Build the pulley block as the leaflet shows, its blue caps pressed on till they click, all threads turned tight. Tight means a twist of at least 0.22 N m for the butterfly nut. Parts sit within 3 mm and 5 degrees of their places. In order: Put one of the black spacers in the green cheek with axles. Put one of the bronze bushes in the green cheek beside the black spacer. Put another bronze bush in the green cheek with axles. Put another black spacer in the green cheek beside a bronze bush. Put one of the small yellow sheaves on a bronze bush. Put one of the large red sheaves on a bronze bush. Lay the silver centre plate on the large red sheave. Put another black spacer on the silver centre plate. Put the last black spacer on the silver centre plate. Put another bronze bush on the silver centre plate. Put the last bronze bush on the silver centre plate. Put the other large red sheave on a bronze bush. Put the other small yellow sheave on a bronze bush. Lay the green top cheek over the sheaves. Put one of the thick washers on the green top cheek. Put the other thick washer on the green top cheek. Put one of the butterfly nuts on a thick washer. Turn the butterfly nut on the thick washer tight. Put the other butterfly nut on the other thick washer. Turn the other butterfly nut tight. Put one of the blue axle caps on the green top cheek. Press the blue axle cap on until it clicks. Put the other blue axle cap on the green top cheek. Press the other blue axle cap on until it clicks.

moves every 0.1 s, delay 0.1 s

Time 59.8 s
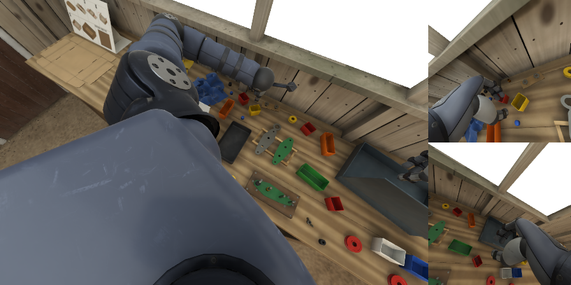C566 R610592272500600500579500561020t515529625i524564625m506565625r490540566l478539559e608575184 L545649374501600500483500402026t515474625i524433625m507433625r490460566l478461559e465575366 E562566

L469517518500482501500
L468516518500481500500e493498499
L467515518500481500500e492495500
L466514517500481500500
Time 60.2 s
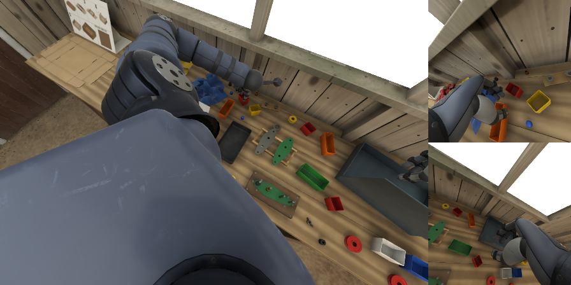C566 R610592272500600500579500561020t515529625i524564625m506565625r490540566l478539559e608575184 L532657383500600500510500401026t515474625i524433625m507433625r490460566l478461559e461574365 E562566

L464513516500482501500
L462512516500482501500
L460511516500481500500
L460510515500481500500
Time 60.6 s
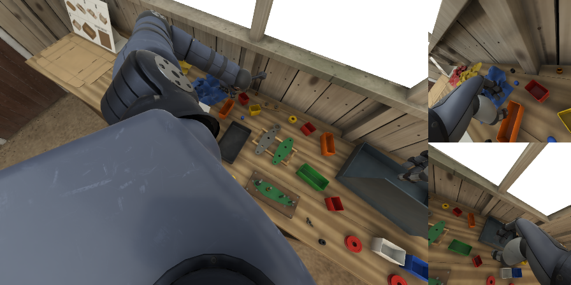C566 R610592272500600500579500561020t515529625i524564625m506565625r490540566l478539559e608575184 L518662389500600500534500406026t515474625i524433625m507433625r490460566l478461559e457572365 E562566

L458508514500482500500
L456507514500482500500
L454506513500481500500
L452504513500481501500
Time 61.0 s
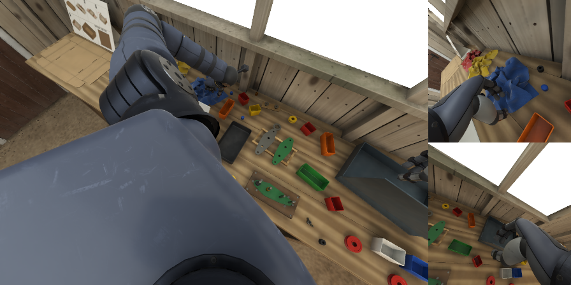C566 R610592272500600500579500561020t515529625i524564625m506565625r490540566l478539559e608575184 L500666395501600500559499419026t515474625i524433625m507433625r490460566l478461559e451568364 E562566

L450503512500481501500
L449502511500481500500
L448502511500482500500
L448501511500482501500
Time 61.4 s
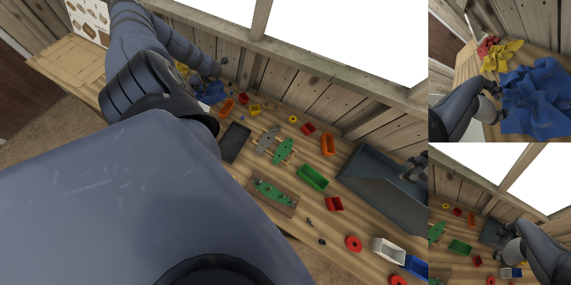C566 R610592272500600500579500561020t515529625i524564625m506565625r490540566l478539559e608575184 L478667400500600500579500439026t515474625i524433625m507433625r490460566l478461559e446562363 E562566

L448501511500482501500
L450502511500482500500
L453504510500483500500
L459508508500485500500
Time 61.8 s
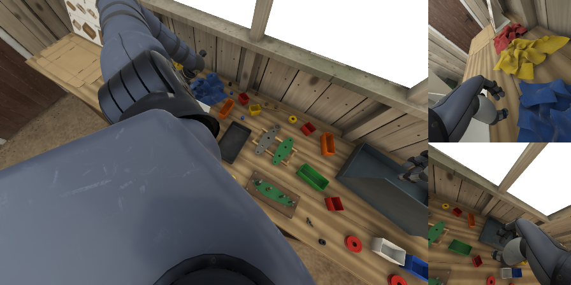C566 R610592272500600500579500561020t515529625i524564625m506565625r490540566l478539559e608575184 L456668405500600500593500462026t515474625i524433625m507433625r490460566l478461559e443557363 E562566

L471513506500490500500
L484517503500495500500
L493512501500498501500
hold
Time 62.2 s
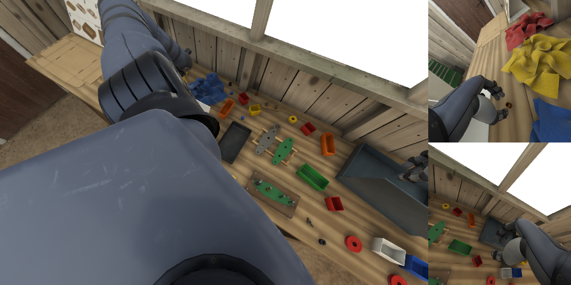C566 R610592272500600500579500561020t515529625i524564625m506565625r490540566l478539559e609575184 L443674408501600500597499478026t515474625i524433625m507433625r490460566l478461559e443560362 E562566

hold
L501500499
hold
hold
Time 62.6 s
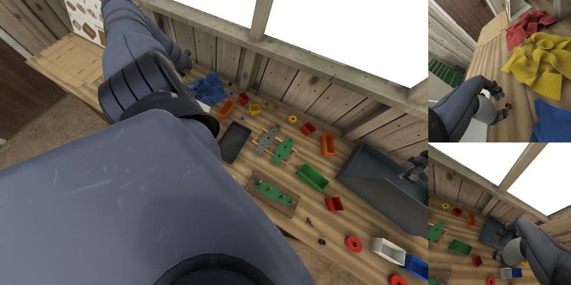C566 R610592272500600500579500561020t515529625i524564625m506565625r490540566l478539559e608575184 L442675408500600500598500478026t515474625i524433625m507433625r490460566l478461559e443562362 E562566

hold
L501508499
L501516499
L500519499
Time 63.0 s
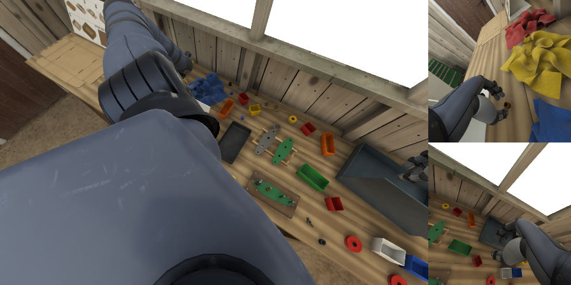C566 R610592272500600500579500561020t515529625i524564625m506565625r490540566l478539559e608575184 L443677408500600500598500478026t515474625i524433625m507433625r490460566l478461559e444563362 E562566

L499517500
L500510499
hold
hold
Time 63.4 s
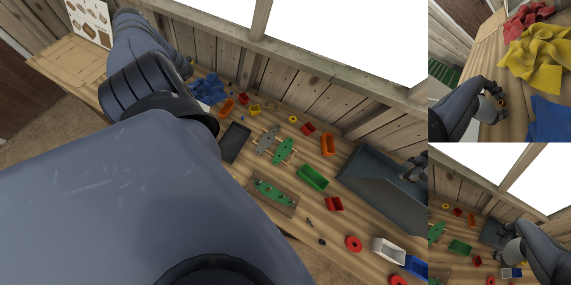C566 R610592272500600500579500561020t515529625i524564625m506565625r490540566l478539559e608575184 L443683408500600500598500478026t515474625i524433625m507433625r490460566l478461559e446569362 E562566

hold
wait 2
Lt500493500i500505500m500505500
hold
L500500500i500505500m500506500
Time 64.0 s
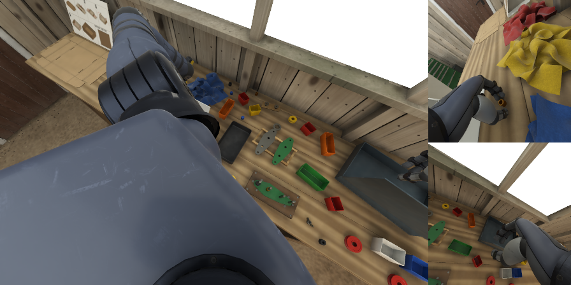C566 R610592272500600500579500561020t515529625i524564625m506565625r490540566l478539559e608575184 L443683408500600500598500478024t515472625i524434625m507434626r490460566l478461559e446569362 E562566

Lt500494500i500505500m500506500
L500500500t500495500i500505500m500506500
Li500506500m500503500
Lt500500499i499506500m500500499
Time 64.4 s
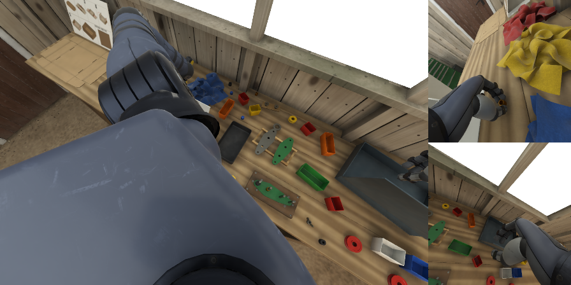C566 R610592272500600500579500561020t515529625i524564625m506565625r490540566l478539559e608575184 L443683408500600500598500478010t515466625i524441626m507440626r490460566l478461559e446569362 E562566

Lt500494498i499502499m499503498
Lt501489497i499502499m499506498r500499499l501500499
Lt501487496i499502498r500500497l501500497
L500495500t501489497
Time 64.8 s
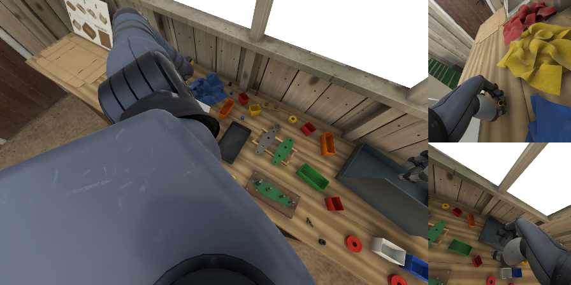C566 R610592272500600500579500561020t515529625i524564625m506565625r490540566l478539559e608575184 L443683408500600500598500478009t515465625i524443626m506441626r490460565l479461559e446569362 E562566

L500486500i499504498r500500497
L499476500500498499500t500491497m500507497r500500497l500500498
L498469501500496499500l500500498
L497470501500492500500r500500497l501499498
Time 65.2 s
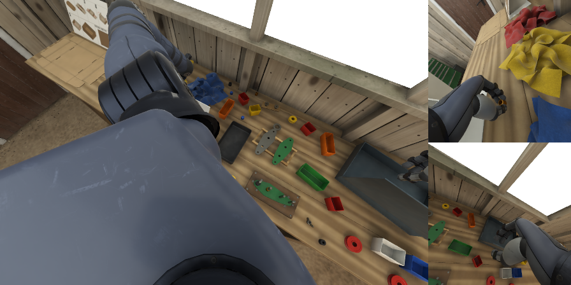C566 R610592272500600500579500561020t515529625i524564625m506565625r490540566l478539559e608575184 L442677408500600500598500479008t516464625i524442625m506441626r490460562l479461556e444564362 E562566

L496477503500487500500m500506497r500500497l501499498
L495483504499484500500
L495485505499483500500r500499498l500500498
L495485504500483500500
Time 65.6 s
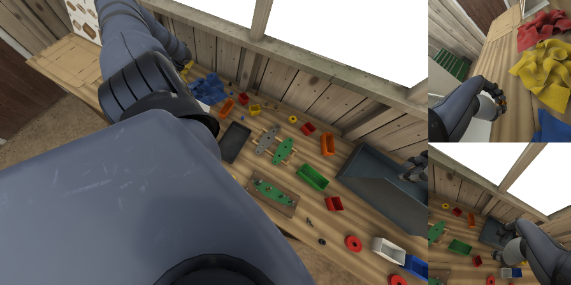C566 R610592272500600500579500561020t515529625i524564625m506565625r490540566l478539559e608575184 L441667409500600500600500496008t515464625i524442625m506441626r490460559l479460553e442557363 E562566

L495485503500483500500
L495486503500485500500t499490497r499499499l500499499
L496489502500489500500
L498494502500493500500
